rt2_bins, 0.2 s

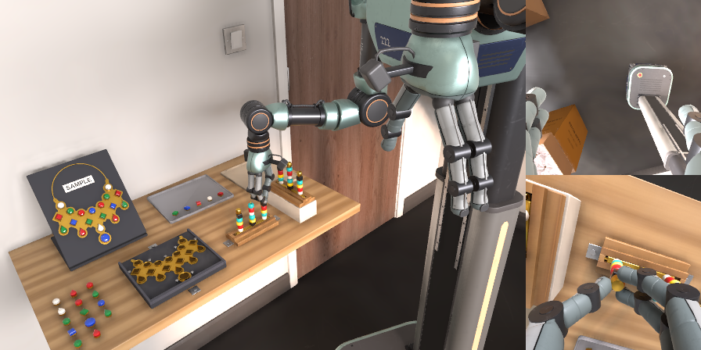R 377 -242 97, 0 -1 -100, 74 67 -1, 3, tips 0 -10 145, 12 12 146, -12 9 146. L 349 385 495, 0 0 -100, 0 -100 0, 126, tips 0 75 145, 12 -74 147, -12 -74 147. Base. Camera 630 745 739, -22 -84 -49, -95 29 -8

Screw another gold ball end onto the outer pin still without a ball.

0 128 129 128 128 128 43 255 128 128 128 128 128 128 128 128 128 128 128 128 128 128 128 0 128 128 128 128 128 128 128 128 128 128 128 128
